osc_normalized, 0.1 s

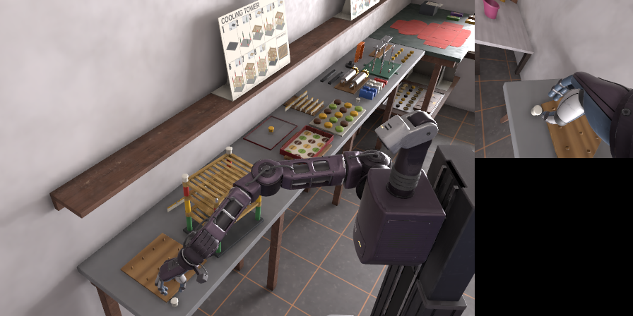R 636 92 74, 0 0 -100, 99 11 0, 30, tips 12 18 105, 20 61 106, 6 61 105, -8 34 55, -18 33 50. Base. Camera 431 783 1090, 3 -79 -61, -100 -4 1

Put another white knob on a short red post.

[0.004, 0.003, -0.014, 0.000, 0.000, 0.000, 0.25, 0.000, 0.000, 0.000, 0.000, 0.000, 0.000, 0.000, 0.000, 0.000, 0.000, 0.000, 0.000, 0.000, 0.000, 0.000, 0.000, 0.000, 0.000]
